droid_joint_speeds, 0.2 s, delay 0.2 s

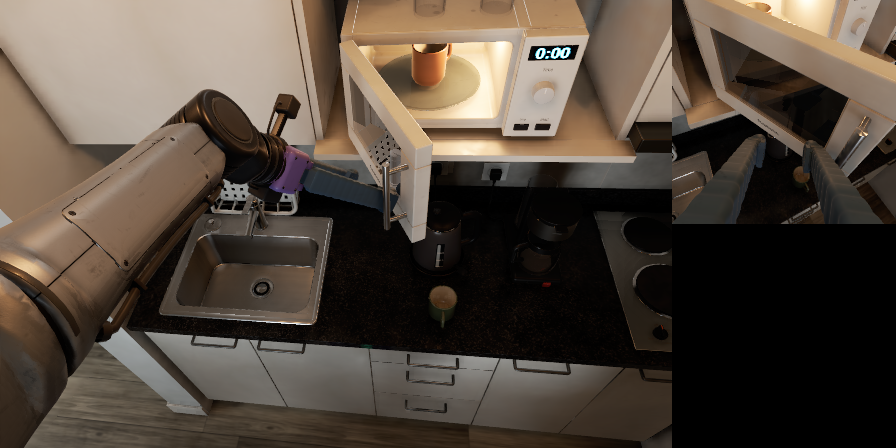R joints -1 -14 125 146 -38 55, 586 -130 660, 56 -33 -76, -52 -85 -1, 62. Torso joints 383. Camera 5 -210 1273, 62 16 -77, 12 -99 -10

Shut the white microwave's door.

[0.41, 0.29, -0.25, 0.26, 0.21, -0.50, 0.67, 0.000]
